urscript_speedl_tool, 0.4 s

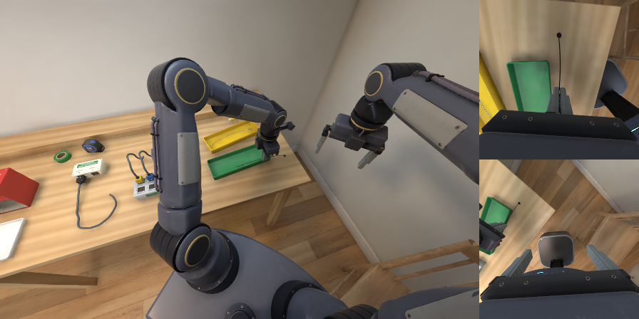R 286 406 310, 0 100 0, 89 0 -46, 110. L 105 592 447, 0 100 0, 29 0 -96, 1. Camera 678, 0 81 59, 100 0 0

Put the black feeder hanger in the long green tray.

speedl(in_tool([-0.001, -0.001, 0.000, 0.00, 0.00, 0.00]), a=5) # right
rq_move(0) # right
speedl(in_tool([-0.137, -0.115, -0.053, 0.00, 0.01, -0.19]), a=5) # left
rq_move(248) # left
